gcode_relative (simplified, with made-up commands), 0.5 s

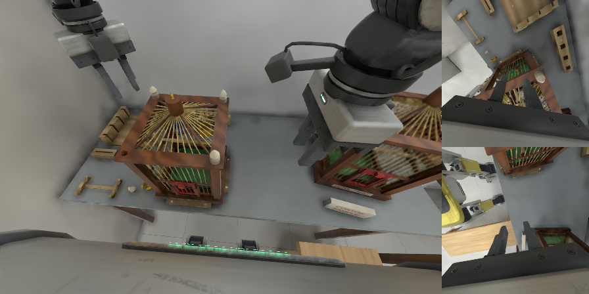R 269 -132 333, 0 -1 -100, 100 -2 0, 34. L 422 262 335, -4 -5 -100, 73 -69 0, 34. Base. Head 4 55. Camera 112 5 550, 57 4 -82, 7 -100 0

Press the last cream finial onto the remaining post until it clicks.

T2 G91 G1 X-64.3 Y46.3 Z-111.8 A-4.9 B4.9 C-22.8 S33.5
